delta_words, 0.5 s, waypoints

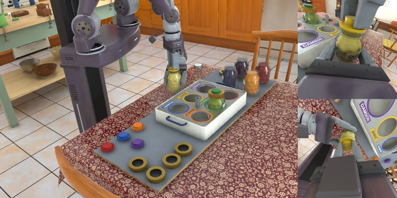R 62 501 1202, -1 100 0, 38 0 -92, 31. L 60 583 1196, -21 17 -96, -98 0 22, 70. Base. Camera 660, -5 48 88, 100 10 0

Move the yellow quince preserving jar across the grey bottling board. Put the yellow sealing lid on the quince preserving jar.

R down 9 away 1 tipaway 0 open 17 L up 1 tipaway 0 close 12 B500500500
